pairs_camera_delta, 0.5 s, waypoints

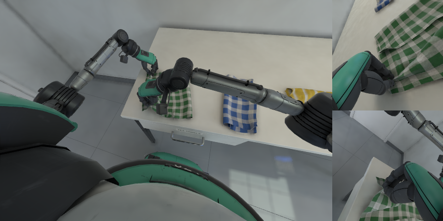R -67 -27 467, -2 44 90, -95 -29 13, 0, tips 14 49 121, 20 56 125, 5 49 124, -13 49 121, -28 51 110. L -82 -213 635, 5 46 89, -100 8 2, 0, tips 15 -37 125, 21 -51 126, 3 -49 125, -13 -47 122, -27 -49 109. Base. Head 17 54. Camera 1257, -4 -46 -89

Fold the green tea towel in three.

R: position x=+2 y=-1 z=-2 rotation rx=-0.1 ry=-1.0 rz=-1.2 thumb thumb_x=+5 thumb_y=+23 thumb_z=-13 index index_x=+0 index_y=-17 index_z=-7 middle middle_x=+0 middle_y=-7 middle_z=-4 ring ring_x=+0 ring_y=+0 ring_z=+0 little little_x=+0 little_y=+0 little_z=+0 | L: position x=+8 y=-12 z=-34 rotation rx=-0.2 ry=-0.1 rz=+0.1 thumb thumb_x=+5 thumb_y=-37 thumb_z=-19 index index_x=-3 index_y=+22 index_z=-10 middle middle_x=+2 middle_y=+9 middle_z=-5 ring ring_x=+0 ring_y=-1 ring_z=+0 little little_x=+0 little_y=+0 little_z=+0 | base forward=+0 left=+0 turn_left=+0.0
